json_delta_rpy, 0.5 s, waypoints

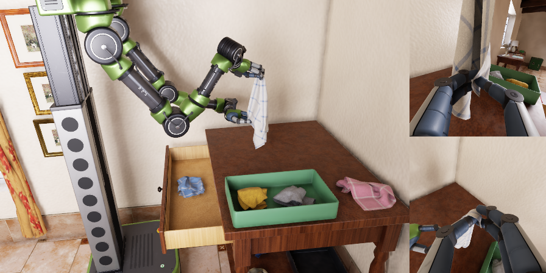R 679 -55 1190, 84 24 -49, 47 -77 43, 0, tips 0 -4 145, 12 6 148, -12 0 146. L 656 1 956, 49 -87 0, -87 -49 0, 0, tips 0 4 141, 12 -4 144, -12 -5 143. Base. Camera 258 -1309 1542, 12 89 -43, 99 -16 -5

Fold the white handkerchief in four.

{"right": {"position": {"x": -2.4, "y": 0.0, "z": 1.7}, "rotation": {"roll": 0.0, "pitch": -0.1, "yaw": 0.0}, "thumb": {"thumb_x": 0.0, "thumb_y": 30.7, "thumb_z": -21.0}, "index": {"index_x": 0.0, "index_y": -27.7, "index_z": -16.0}, "middle": {"middle_x": 0.0, "middle_y": -22.7, "middle_z": -13.7}}, "left": {"position": {"x": -1.8, "y": 0.0, "z": 1.3}, "rotation": {"roll": 0.0, "pitch": -0.2, "yaw": 0.0}, "thumb": {"thumb_x": 0.0, "thumb_y": -20.4, "thumb_z": -13.8}, "index": {"index_x": 0.0, "index_y": 17.4, "index_z": -9.4}, "middle": {"middle_x": 0.0, "middle_y": 15.9, "middle_z": -8.6}}, "base": {"forward": 0.2, "left": 0.0, "turn_left": 0.0}}
